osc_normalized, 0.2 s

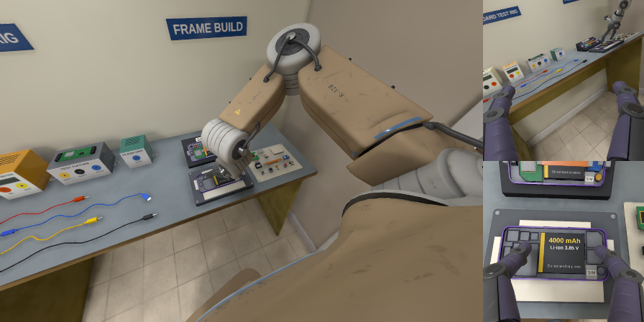R 440 -230 874, 57 -15 -81, -26 -96 0, 85, tips 0 -52 149, 0 50 149. L 171 484 980, 72 -70 -7, -69 -68 -25, 126, tips 0 75 146, 0 -74 147. Base. Head -37 45. Camera 87 -47 1331, 56 -42 -71, -60 -80 0

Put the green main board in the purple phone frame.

[0.000, 0.000, 0.000, 0.000, 0.000, 0.000, -1.00, 0.000, -0.058, -0.013, 0.000, 0.076, -0.012, 0.000, 0.000, 0.000, 0.000, 0.000, 0.000, -1.00, 0.000, 0.000, 0.000, 0.000, 0.000, 0.000, 0.000, 0.000, 0.000, 0.000, 0.000]
